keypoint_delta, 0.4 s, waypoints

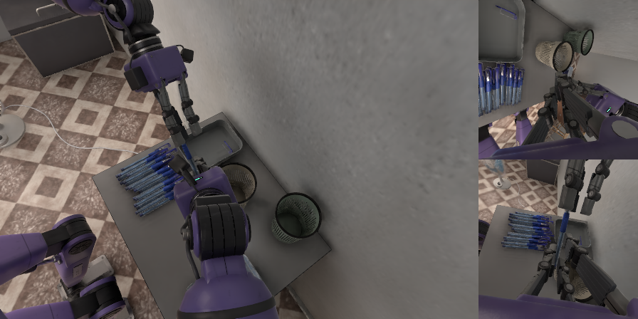R -42 561 253, -19 74 65, 90 -14 42, 9. L -75 515 332, 40 66 -63, 70 -67 -26, 4. Camera 1347, 7 88 47, 100 -8 0

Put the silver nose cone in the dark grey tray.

R500500499509498505492501497 L489504499509512519491489483
